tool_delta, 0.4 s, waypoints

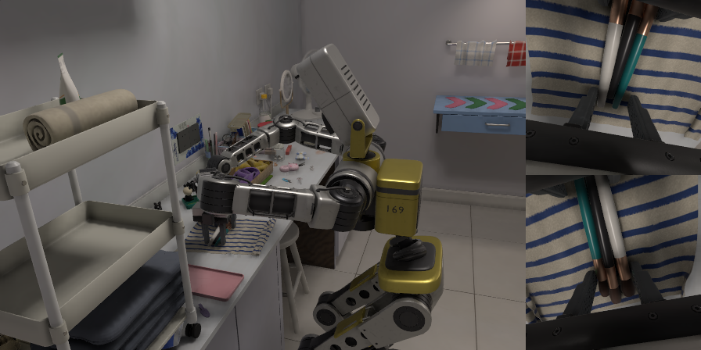R -167 715 1358, 0 100 0, -97 0 24, 49. L -190 715 1251, 0 100 0, 97 0 -24, 43. Base. Camera 1492, -2 37 93, 100 6 0

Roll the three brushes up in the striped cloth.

R498502475500500500505 L497495474500500500505 B500500500
